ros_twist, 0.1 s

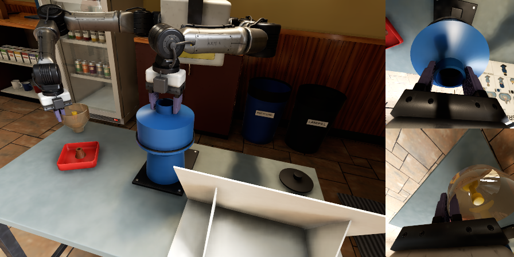R 415 -496 83, 0 0 -100, -69 72 0, 5. L 592 -55 261, 0 -1 -100, 23 97 -1, 57. Camera 1156 25 552, -84 0 -54, -4 100 6

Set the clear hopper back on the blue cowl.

right_twist: {linear: {x: 0.000, y: 0.000, z: 0.000}, angular: {x: 0.00, y: 0.00, z: 0.00}}
right_gripper: {position: 0.000}
left_twist: {linear: {x: 0.000, y: 0.000, z: -0.043}, angular: {x: 0.00, y: 0.00, z: 0.00}}
left_gripper: {position: 0.046}
